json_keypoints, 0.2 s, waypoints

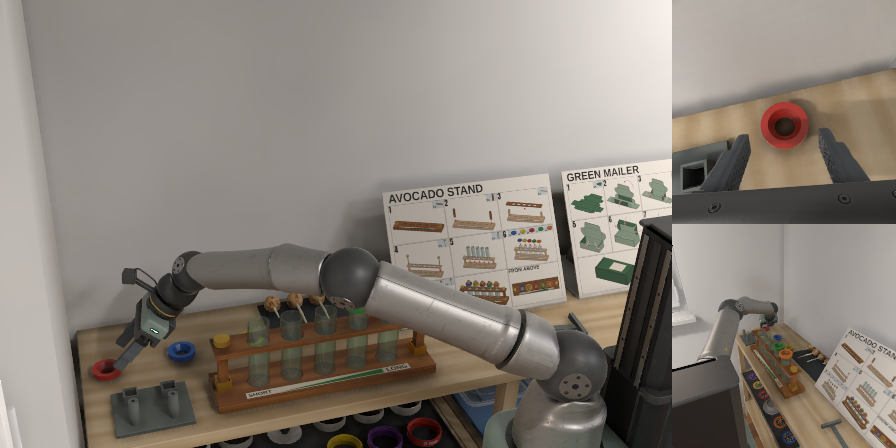R 715 -464 53, 63 -10 -77, -15 -99 1, 65. Base. Camera 765 865 985, -30 -84 -45, -95 33 3
{"arm": {"points": [639.0, -451.2, 144.8, 721.8, -421.5, 52.7, 708.7, -505.6, 53.2]}, "base": [0.0, 0.0, 0.000]}

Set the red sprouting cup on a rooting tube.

{"arm": {"points": [643.7, -451.5, 139.0, 726.8, -422.5, 47.0, 712.4, -506.3, 46.9]}, "base": [-0.1, 0.0, 0.000]}
